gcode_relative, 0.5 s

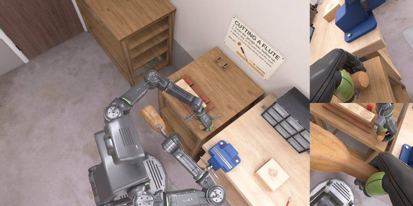R 267 40 1037, -37 15 -91, 90 28 -32, 0, tips 13 50 118, 20 40 121, 5 35 117, -11 44 118, -27 46 108. L 534 73 888, -4 2 -100, -46 89 4, 27, tips -11 -24 119, 22 -63 123, 6 -70 125, -11 -75 122, -27 -71 109. Base. Camera 107 -254 2278, 14 39 -91, 93 -37 -2

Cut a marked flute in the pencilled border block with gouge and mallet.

T1 M100 (thumb) -0.1 1.1 -0.9
T2 G91 G1 X-0.5 Y0.1 Z-12.1 A0.0 B0.0 C0.0 S12.5
